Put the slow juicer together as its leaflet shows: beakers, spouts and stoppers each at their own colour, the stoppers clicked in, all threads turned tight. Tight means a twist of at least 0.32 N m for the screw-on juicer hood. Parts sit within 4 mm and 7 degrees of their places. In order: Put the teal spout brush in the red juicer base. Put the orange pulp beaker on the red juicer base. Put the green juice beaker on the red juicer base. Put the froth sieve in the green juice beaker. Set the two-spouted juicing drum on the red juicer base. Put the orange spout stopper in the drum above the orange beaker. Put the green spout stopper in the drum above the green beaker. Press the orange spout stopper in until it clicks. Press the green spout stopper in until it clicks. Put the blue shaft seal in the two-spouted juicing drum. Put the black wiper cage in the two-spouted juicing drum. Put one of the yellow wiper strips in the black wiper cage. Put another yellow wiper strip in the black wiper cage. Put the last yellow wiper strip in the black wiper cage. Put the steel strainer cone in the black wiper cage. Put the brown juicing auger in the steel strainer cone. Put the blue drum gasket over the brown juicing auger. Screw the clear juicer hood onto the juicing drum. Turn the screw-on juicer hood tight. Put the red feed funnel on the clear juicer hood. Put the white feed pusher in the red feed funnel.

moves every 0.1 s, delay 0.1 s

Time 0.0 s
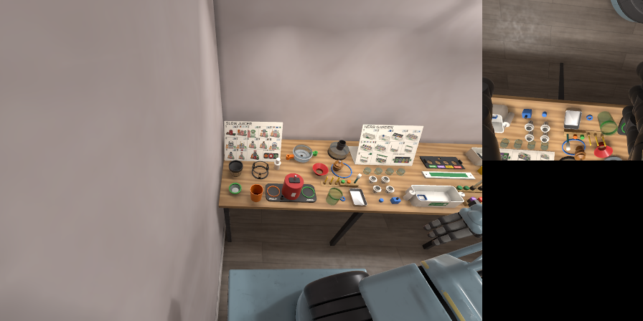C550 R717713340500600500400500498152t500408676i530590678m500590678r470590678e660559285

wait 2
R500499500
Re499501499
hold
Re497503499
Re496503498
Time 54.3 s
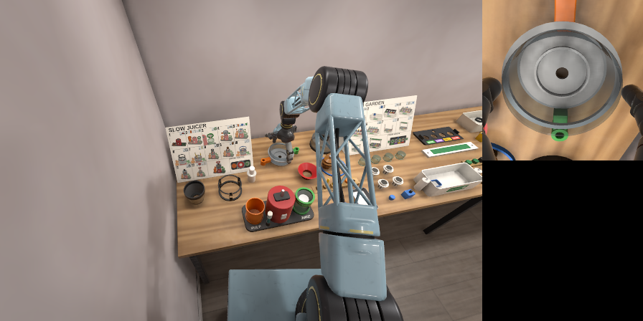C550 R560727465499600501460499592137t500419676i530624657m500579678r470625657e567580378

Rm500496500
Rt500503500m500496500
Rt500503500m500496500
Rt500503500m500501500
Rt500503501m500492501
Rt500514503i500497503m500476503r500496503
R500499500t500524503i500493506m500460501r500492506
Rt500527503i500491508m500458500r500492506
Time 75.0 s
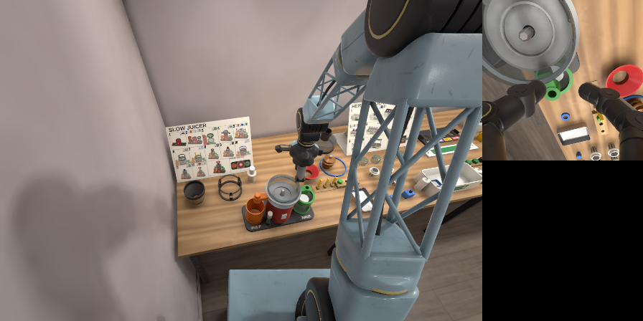C550 R568681391504600503517497598037t500469676i530625657m500529678r470622659e561517325

R553519522501509501500
R553521521502509501500
R553523520502509500500
R552524520501509500500
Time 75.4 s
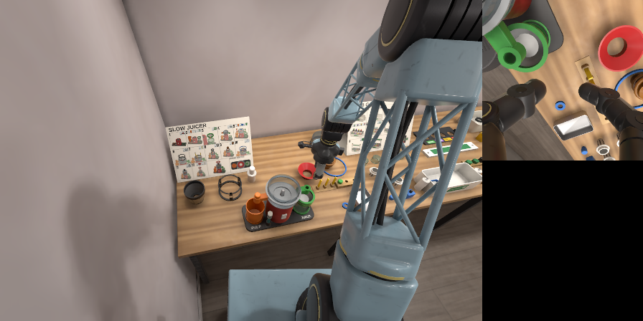C550 R591690401503600503531496595037t500469676i530625656m500529678r470622659e574526336

R551526520501509500500
R551527520502508500500
R550527520502507500500
R548528520501507500500
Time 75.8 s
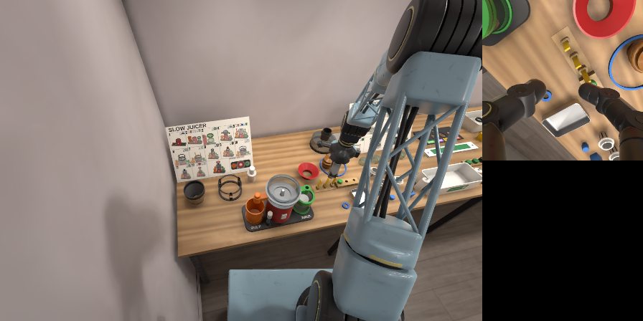C550 R614701410502600504543496590037t500469676i530625656m500529678r470622659e588539347

R545531519501506500500
R535532515501505500500
R524531510
R512524505502501499500
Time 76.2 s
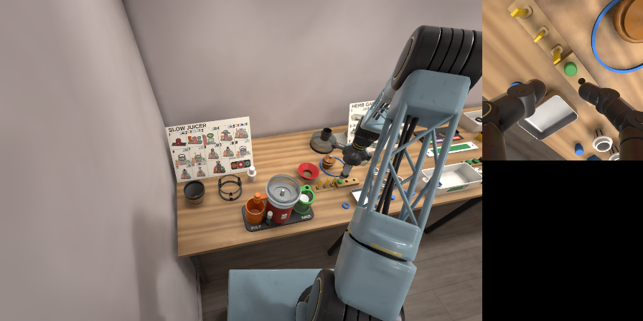C550 R631714417502600503550496586037t500469676i530625656m500529678r470622659e598553355

R504516502
R500508500
hold
R499500500
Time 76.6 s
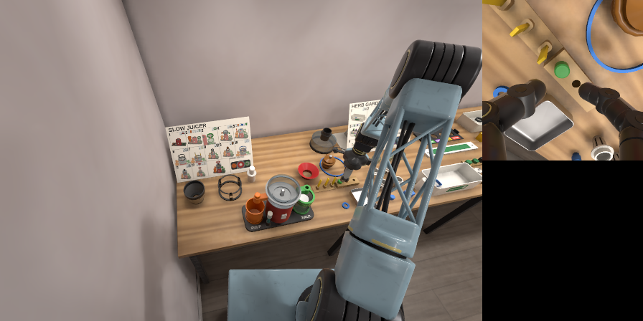C550 R633721418503600505551495586037t500469676i530625656m500529678r470622659e600556357

hold
hold
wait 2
R499500500
hold
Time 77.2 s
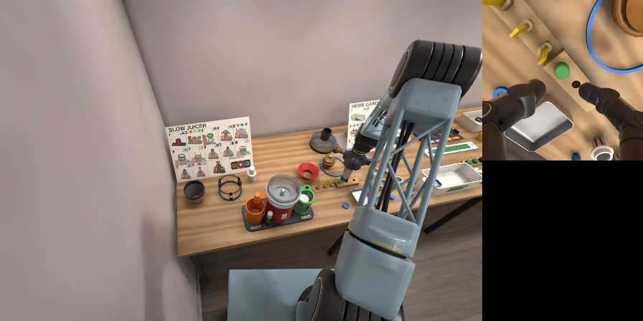C550 R633721418503600505550494586037t500469676i530625656m500529678r470622659e600556357

hold
hold
R500509501
R501519502
R501526502
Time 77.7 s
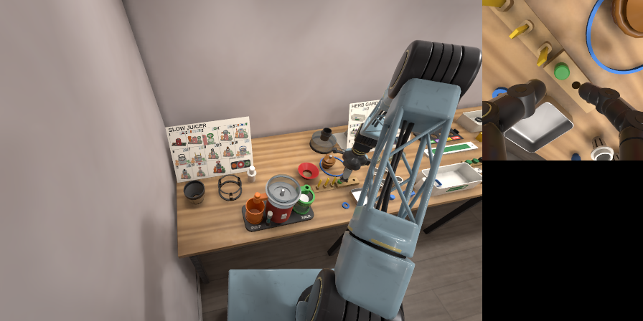C550 R633723419503600505550495586037t500469676i530625656m500529678r470622659e601559359

R501526501
R500521500500500500500
R500514500
R500506500
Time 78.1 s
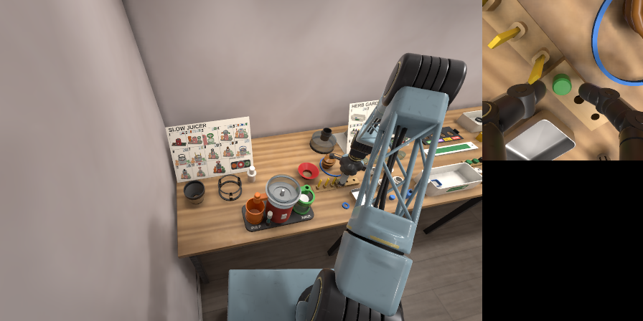C550 R633733419502600504551495586037t500469676i530625656m500529678r470622659e603566362

hold
hold
R500500500500501500500t500503500m500496500r500503497
Rt500507500m500493500
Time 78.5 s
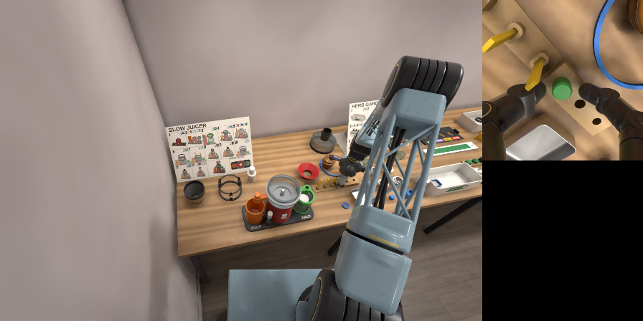C550 R633734419503600505551495586036t500469676i530625656m500529678r470622659e603566362

Rt500510500m500495500
Rt500505500m500495500r500503497
Rt500498500m500495500
Rt500501499i500498502m500496498r500503497
